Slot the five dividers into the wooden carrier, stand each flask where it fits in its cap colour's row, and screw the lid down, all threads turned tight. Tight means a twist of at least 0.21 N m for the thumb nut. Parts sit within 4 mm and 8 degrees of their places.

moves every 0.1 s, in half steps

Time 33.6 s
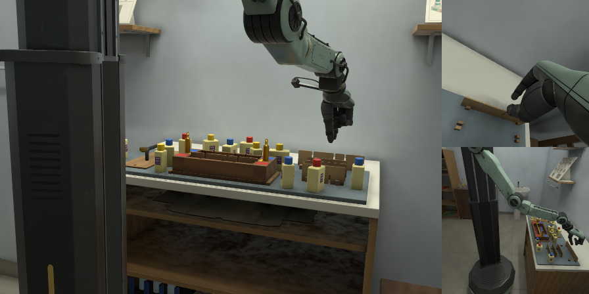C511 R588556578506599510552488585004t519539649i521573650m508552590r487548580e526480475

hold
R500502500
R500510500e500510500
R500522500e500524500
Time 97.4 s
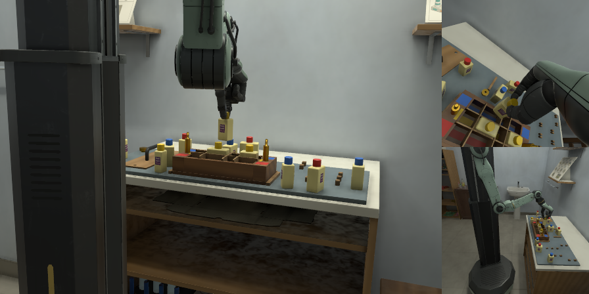C511 R503538563501600500532499595006t519536648i521571650m508553577r486550568e494503450

R414484473499446502500
R428498478499454502500
R443512482499464502500
R468526490499480502500
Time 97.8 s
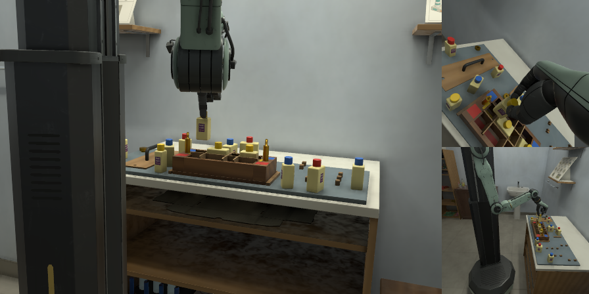C511 R489538558501600500501500600007t519537648i521571650m508554577r486551568e492504445

R489532499501492502500
R498522501
hold
hold
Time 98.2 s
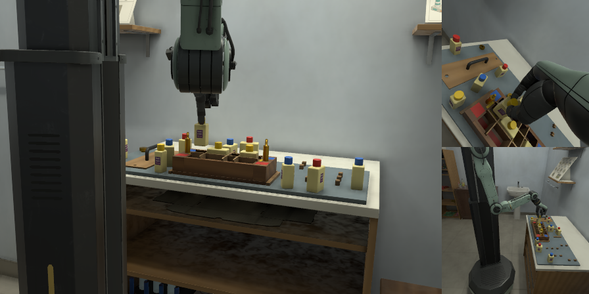C511 R488542558501600500499500600007t519537648i521571650m508554577r486551568e492504444

R500510500501506502500
R500520500501512502500
R500530500
R500534500502504499500
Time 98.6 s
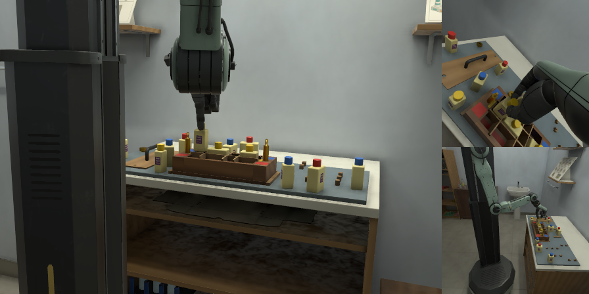C511 R488547558500600500505500600007t519537648i521571650m508554577r486551568e492505443

R500538500
R500540500
R500538500500500500500
R502534499
